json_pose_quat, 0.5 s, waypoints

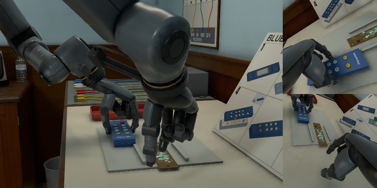R 421 -300 76, -9 11 -99, 74 68 0, 27, tips 17 16 124, 26 76 125, 6 43 75, -13 40 66. L 431 12 26, 1 -11 -99, -100 -6 -1, 28, tips 14 -15 123, 26 -73 125, 6 -45 64, -14 -43 56. Camera 230 -805 275, 29 94 -19, 95 -30 0
{"right": {"position": [0.421, -0.300, 0.076], "rotation": [0.065, -0.402, -0.913, -0.030], "gripper": 0.027, "thumb": [0.017, 0.016, 0.124], "index": [0.026, 0.076, 0.125], "middle": [0.006, 0.043, 0.075], "ring": [-0.013, 0.040, 0.066]}, "left": {"position": [0.431, 0.012, 0.026], "rotation": [0.037, 0.727, -0.684, 0.045], "gripper": 0.028, "thumb": [0.014, -0.015, 0.123], "index": [0.026, -0.073, 0.125], "middle": [0.006, -0.045, 0.064], "ring": [-0.014, -0.043, 0.056]}}

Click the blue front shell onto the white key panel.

{"right": {"position": [0.422, -0.300, 0.075], "rotation": [0.066, -0.402, -0.913, -0.030], "index": [0.027, 0.076, 0.125], "middle": [0.006, 0.044, 0.074], "ring": [-0.013, 0.041, 0.066]}, "left": {"position": [0.430, 0.013, 0.020], "rotation": [0.037, 0.728, -0.684, 0.038], "gripper": 0.013, "thumb": [0.020, -0.052, 0.113], "index": [0.023, -0.038, 0.111], "middle": [0.006, -0.044, 0.064], "ring": [-0.013, -0.043, 0.056]}}
